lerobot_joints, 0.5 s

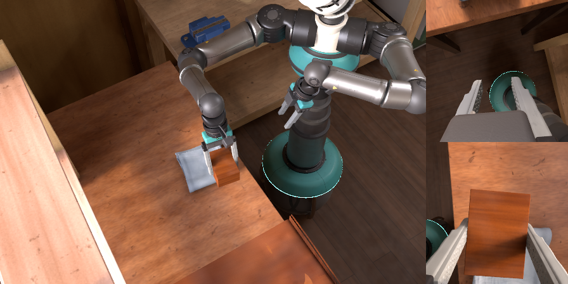R joints 75 54 -59 95 -98 92 2, 485 -226 108, 25 18 -95, 59 -81 0, 70. L joints 104 22 -84 116 104 -77 40, 299 -76 156, 2 -30 -95, -82 -55 16, 40. Torso joints 220. Camera 1193 5 1350, -52 -19 -83, -27 96 -5
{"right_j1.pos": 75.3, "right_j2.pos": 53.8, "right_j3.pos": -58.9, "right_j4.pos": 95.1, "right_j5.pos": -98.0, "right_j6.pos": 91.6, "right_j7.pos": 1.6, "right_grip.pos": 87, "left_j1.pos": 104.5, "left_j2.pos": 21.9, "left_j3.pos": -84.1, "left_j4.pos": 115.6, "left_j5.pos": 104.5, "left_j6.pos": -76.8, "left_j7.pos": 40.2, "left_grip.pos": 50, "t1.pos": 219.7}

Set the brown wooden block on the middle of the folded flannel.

{"right_j1.pos": 68.1, "right_j2.pos": 68.4, "right_j3.pos": -56.6, "right_j4.pos": 100.0, "right_j5.pos": -93.0, "right_j6.pos": 86.8, "right_j7.pos": -8.9, "right_grip.pos": 75, "left_j1.pos": 104.5, "left_j2.pos": 22.0, "left_j3.pos": -84.1, "left_j4.pos": 115.6, "left_j5.pos": 104.4, "left_j6.pos": -76.8, "left_j7.pos": 40.2, "left_grip.pos": 50, "t1.pos": 219.7}
